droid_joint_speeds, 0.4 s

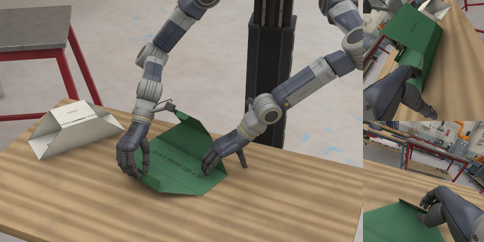R joints 64 38 -76 88 18 -51 51, 588 -283 52, 27 25 -93, 89 -44 14, 17, tips 15 30 125, 21 63 125, 4 62 125, -13 63 122, -28 65 110. L joints 11 85 -125 78 100 -18 -11, 468 -59 16, 0 1 -100, -32 95 1, 96, tips 15 12 123, 22 -106 124, 4 -107 125, -13 -107 122, -28 -104 102. Torso joints 593. Base. Camera 1753 165 1071, -80 -22 -56, -25 97 -2

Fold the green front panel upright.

[-0.20, 0.40, 0.12, -0.35, 0.84, -0.33, -0.41, 0.60, -0.001, -0.022, 0.000, 0.000, 0.022, 0.001, 0.000, 0.021, 0.000, 0.000, 0.021, 0.001, 0.000, 0.022, 0.000, 0.00, 0.00, 0.00, 0.00, 0.00, 0.00, 0.00, 0.00, 0.000, 0.000, 0.000, 0.000, 0.000, 0.000, 0.000, 0.000, 0.000, 0.000, 0.000, 0.000, 0.000, 0.000, 0.000, 0.000, 0.000, 0.000, 0.000]
